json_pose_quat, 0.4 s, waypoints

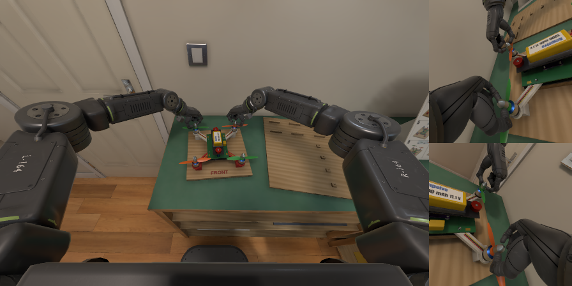R 648 -98 93, -1 -2 -100, 64 77 -2, 11, tips 14 23 90, 15 57 92, 6 36 60, -8 33 52, -18 33 48. L 636 96 91, 0 2 -100, -62 79 1, 9, tips 16 -23 91, 15 -53 92, 6 -36 54, -8 -33 49, -18 -33 44. Base. Head 0 50. Camera 132 1 565, 64 0 -77, 0 -100 0
{"right": {"position": [0.648, -0.098, 0.093], "rotation": [0.002, -0.340, -0.940, 0.011], "gripper": 0.011, "thumb": [0.014, 0.023, 0.090], "index": [0.015, 0.057, 0.092], "middle": [0.006, 0.036, 0.060], "ring": [-0.008, 0.033, 0.052], "little": [-0.018, 0.033, 0.048]}, "left": {"position": [0.636, 0.096, 0.091], "rotation": [0.001, -0.325, 0.946, 0.008], "gripper": 0.009, "thumb": [0.016, -0.023, 0.091], "index": [0.015, -0.053, 0.092], "middle": [0.006, -0.036, 0.054], "ring": [-0.008, -0.033, 0.049], "little": [-0.018, -0.033, 0.044]}, "base": [0.000, 0.000, 0.000], "head": [0.002, 0.871]}

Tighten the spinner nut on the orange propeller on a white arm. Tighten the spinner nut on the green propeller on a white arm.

{"right": {"position": [0.649, -0.096, 0.093], "rotation": [-0.001, -0.169, -0.986, -0.001], "gripper": 0.012, "thumb": [0.014, 0.022, 0.090], "middle": [0.006, 0.036, 0.062], "ring": [-0.008, 0.033, 0.056], "little": [-0.017, 0.032, 0.049]}, "left": {"position": [0.634, 0.095, 0.092], "rotation": [-0.001, -0.658, 0.753, 0.001], "gripper": 0.012, "thumb": [0.015, -0.022, 0.091], "index": [0.014, -0.057, 0.092], "middle": [0.006, -0.036, 0.059], "ring": [-0.008, -0.034, 0.053], "little": [-0.018, -0.033, 0.046]}}
